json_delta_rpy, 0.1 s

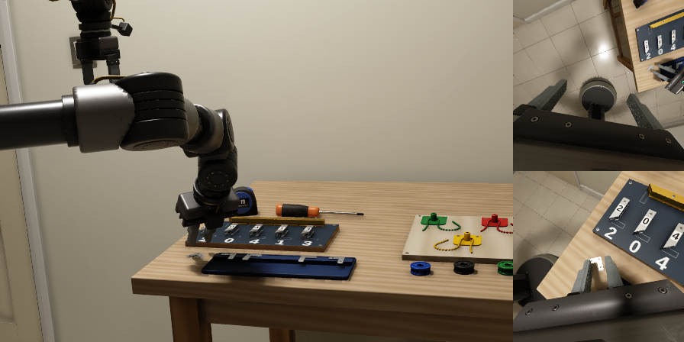R 652 -151 42, 12 57 -81, 98 -20 0, 24. L 618 134 323, 0 0 -100, 0 -100 0, 110. Camera -91 -1304 476, 60 77 -22, 78 -63 -7

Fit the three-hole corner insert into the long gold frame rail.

{"right": {"position": {"x": -1.4, "y": 1.5, "z": -0.5}, "rotation": {"roll": -1.2, "pitch": 1.5, "yaw": -4.6}}}
